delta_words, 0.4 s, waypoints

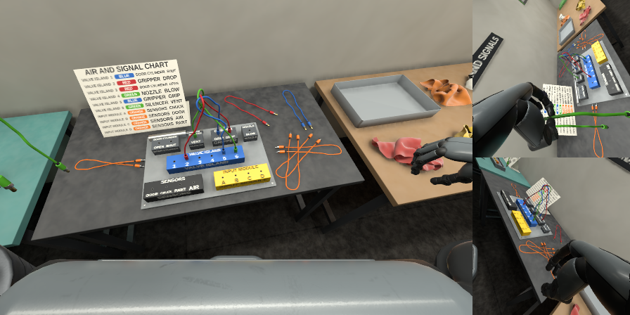R 469 404 212, 1 100 0, -65 0 76, 24, tips 17 26 124, 25 67 125, 6 67 125, -14 68 121. L -529 201 262, -24 94 25, -73 0 -69, 0, tips 18 -37 108, 24 -53 109, 6 -45 63, -14 -43 57. Base. Head 0 57. Camera 714, 0 84 54, 100 0 0

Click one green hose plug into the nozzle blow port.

R right 0 open 1t500500500i500500500r500501500 L right 0 open 1t500492497i500506497m500500500r500501500 B500500500
